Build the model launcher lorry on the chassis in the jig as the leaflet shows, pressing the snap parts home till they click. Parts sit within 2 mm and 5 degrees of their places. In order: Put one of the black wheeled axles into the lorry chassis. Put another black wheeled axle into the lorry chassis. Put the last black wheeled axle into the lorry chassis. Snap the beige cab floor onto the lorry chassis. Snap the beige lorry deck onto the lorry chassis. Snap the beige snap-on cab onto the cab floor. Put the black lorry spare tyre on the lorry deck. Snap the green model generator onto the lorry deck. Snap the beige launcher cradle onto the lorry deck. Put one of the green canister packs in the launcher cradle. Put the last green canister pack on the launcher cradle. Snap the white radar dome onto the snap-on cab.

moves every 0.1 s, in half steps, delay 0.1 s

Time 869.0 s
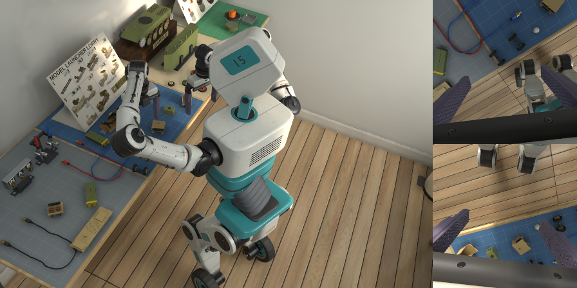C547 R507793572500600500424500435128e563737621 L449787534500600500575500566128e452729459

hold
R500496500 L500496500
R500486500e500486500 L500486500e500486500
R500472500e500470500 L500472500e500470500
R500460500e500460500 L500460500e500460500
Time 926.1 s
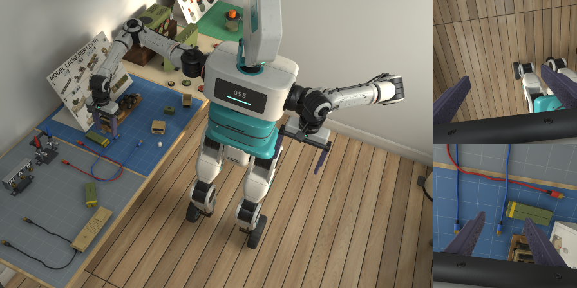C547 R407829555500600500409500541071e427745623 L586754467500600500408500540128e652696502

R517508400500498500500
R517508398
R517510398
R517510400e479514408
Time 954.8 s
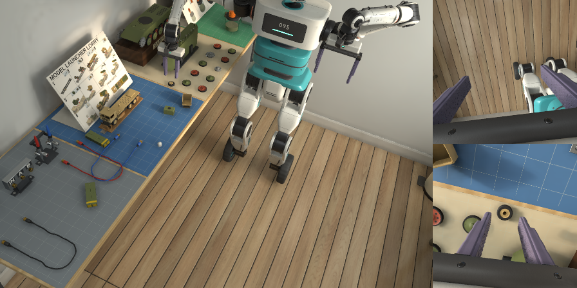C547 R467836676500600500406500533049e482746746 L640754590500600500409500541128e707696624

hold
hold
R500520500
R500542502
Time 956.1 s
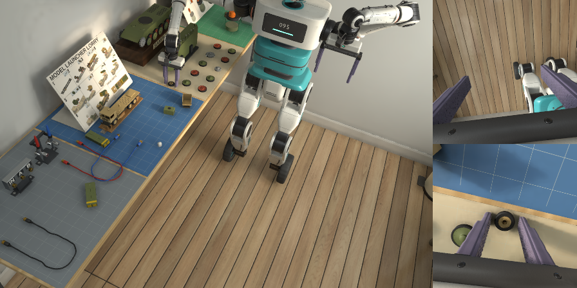C547 R467851676500600500406500533049e480748741 L640754590500600500409500541128e707696624

hold
hold
hold
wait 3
R500478500500500500490
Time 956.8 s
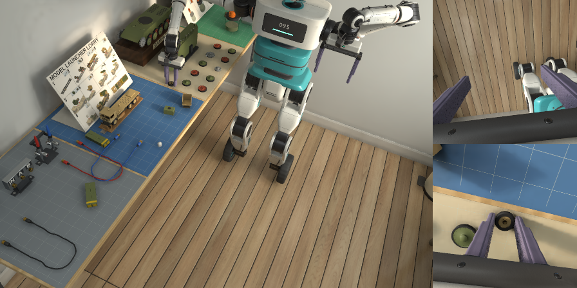C547 R467851676500600500406500533035e480748741 L640754590500600500409500541128e707696624

R498454500500500500490
R490438494500500500490
R476434488500502500500
R450448476500504500500
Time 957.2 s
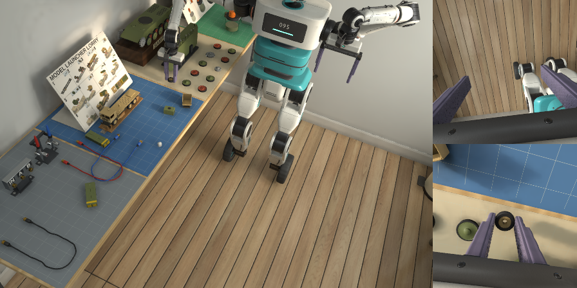C547 R465840675500600500406500533035e481746744 L640754591500600500409500541128e707696624

R428468464500504500500
R416478459502506500500
R412480457500508500500
R412482457500506502500
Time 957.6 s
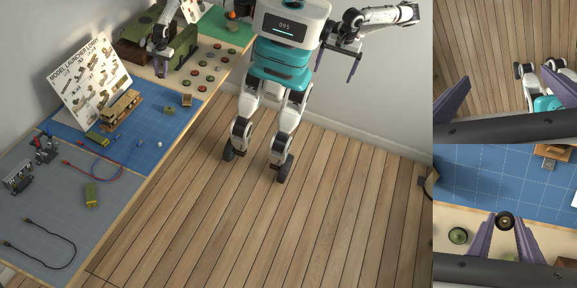C547 R447832666502600500408502538035e477750733 L640754590500600500409500541128e707696624

R414484461500506502500
R430486468
R452490478500504502500
R476494488
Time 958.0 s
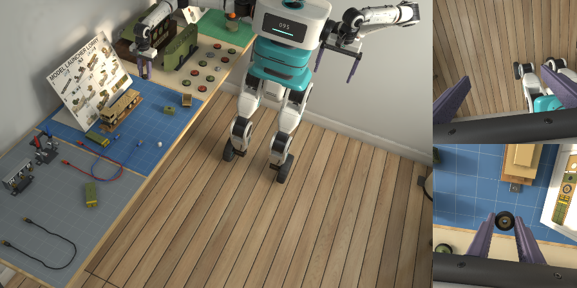C547 R432829659502600500409502541035e474753720 L640754590500600500409500541128e707696624

R492498496
hold
hold
B504500500
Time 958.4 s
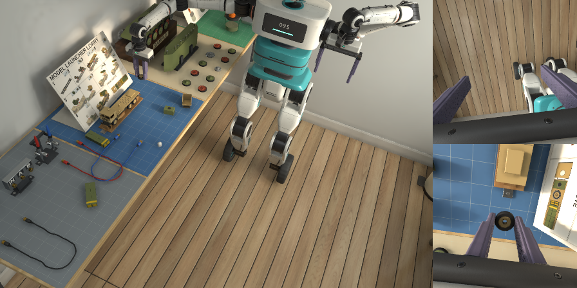C547 R431829659501600500409501542035e474753719 L640754590500600500409500541128e707696624

B514500500
B528500500
B541500500
B551500500
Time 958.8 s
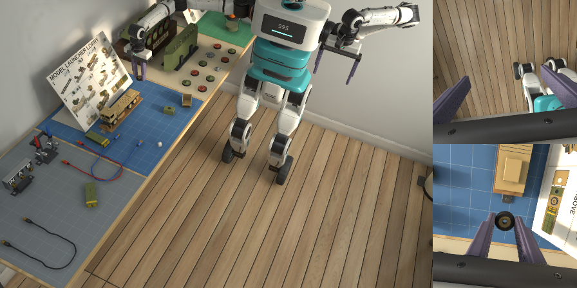C547 R428829652501600500409501542035e470753709 L637754583500600500409500541128e703696614

B557500499
B558500499
B556500500
B551500500
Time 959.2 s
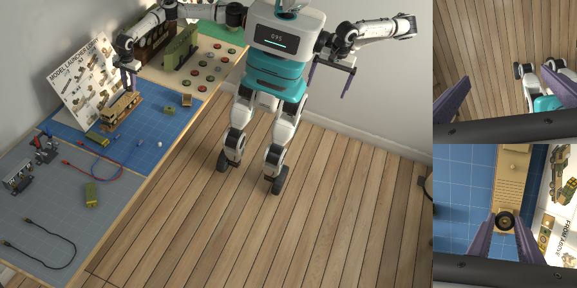C547 R416829626501600500409501542035e459753686 L625754557500600500409500541128e692696590

B542500500
B529500500
B515500500
hold
